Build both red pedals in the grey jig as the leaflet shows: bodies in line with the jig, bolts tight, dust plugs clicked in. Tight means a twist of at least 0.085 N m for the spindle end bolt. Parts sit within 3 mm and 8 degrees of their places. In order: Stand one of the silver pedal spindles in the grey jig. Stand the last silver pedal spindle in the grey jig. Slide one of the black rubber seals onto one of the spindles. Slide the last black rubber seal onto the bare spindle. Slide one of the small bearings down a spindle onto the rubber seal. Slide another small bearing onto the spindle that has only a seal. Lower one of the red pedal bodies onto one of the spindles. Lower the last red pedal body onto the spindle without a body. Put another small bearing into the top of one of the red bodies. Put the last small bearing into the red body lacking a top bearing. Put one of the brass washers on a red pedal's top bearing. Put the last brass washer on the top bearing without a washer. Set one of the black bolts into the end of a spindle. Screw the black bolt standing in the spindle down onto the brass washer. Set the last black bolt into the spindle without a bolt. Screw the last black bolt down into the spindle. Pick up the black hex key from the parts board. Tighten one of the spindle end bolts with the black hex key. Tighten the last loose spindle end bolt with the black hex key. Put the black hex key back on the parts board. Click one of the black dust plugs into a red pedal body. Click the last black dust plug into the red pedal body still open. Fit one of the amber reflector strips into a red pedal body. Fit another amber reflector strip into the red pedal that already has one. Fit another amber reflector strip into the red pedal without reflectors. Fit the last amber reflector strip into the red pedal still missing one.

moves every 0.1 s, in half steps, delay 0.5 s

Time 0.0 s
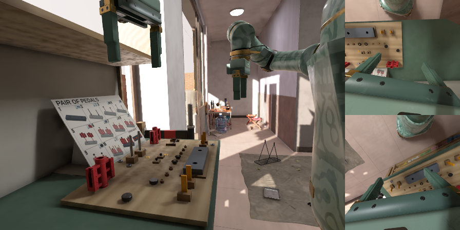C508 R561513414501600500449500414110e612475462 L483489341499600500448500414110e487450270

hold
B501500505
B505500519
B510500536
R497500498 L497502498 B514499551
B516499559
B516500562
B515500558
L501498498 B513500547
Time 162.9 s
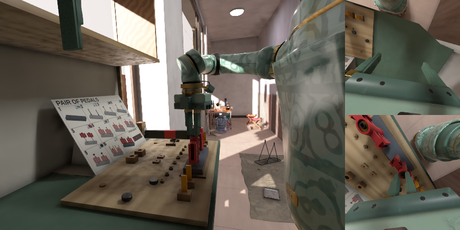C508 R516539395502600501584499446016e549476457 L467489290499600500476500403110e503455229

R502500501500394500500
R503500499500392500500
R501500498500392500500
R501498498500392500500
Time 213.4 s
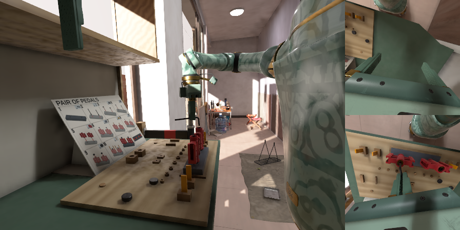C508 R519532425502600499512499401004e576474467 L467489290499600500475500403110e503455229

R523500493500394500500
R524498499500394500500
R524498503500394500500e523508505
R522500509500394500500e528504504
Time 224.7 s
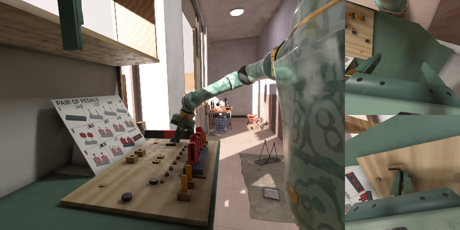C508 R504568475465593510590536475018e589488469 L467489290499600500475500403110e503454229

R504464453494514499500
R494468426489524495500
R486474406485532493500
R480480396484540495500
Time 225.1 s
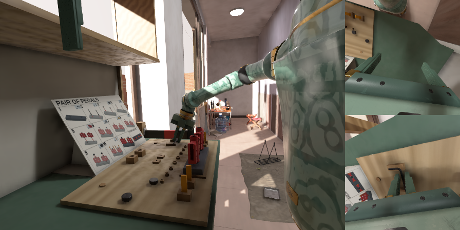C508 R504567475466593510590536475014e589488469 L467489290499600500475500403110e503454229

R478484392483544494500e434488496
R476486391482548491500e420484492
R475488393480552490500e414486486
R476492391480556490500e411484480
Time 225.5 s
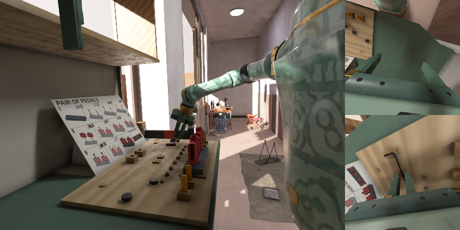C508 R504560463469595509587532461014e590487469 L467489290499600500476500403110e503454229

R476492391483558489500
R477494394486558489500
R475496393486558489500
R475498393487556490500
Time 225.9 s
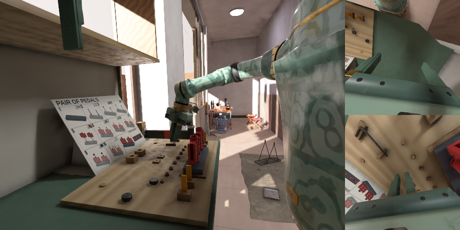C508 R500556440477597507569522431014e577485468 L467489290499600500475500403110e503454229

R475498393490554489500
R475500393492550490500
R475504393492548490500e420484424
R477510396494542491500
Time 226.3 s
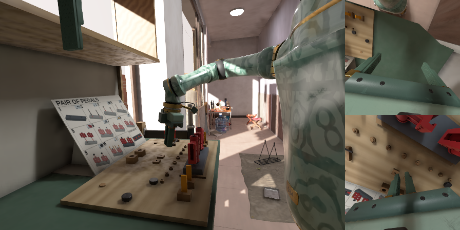C508 R494555418487599505535509407014e556481461 L467489290499600500475500403110e503454229

R478516404494534494500
R484522427496524495500
R491526461497512498500
R497522486499504502500
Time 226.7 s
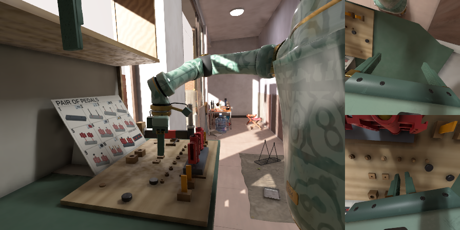C508 R489555394497600503496503400014e536478447 L467489290499600500475500403110e503454229

R499510497499502502500
hold
hold
hold
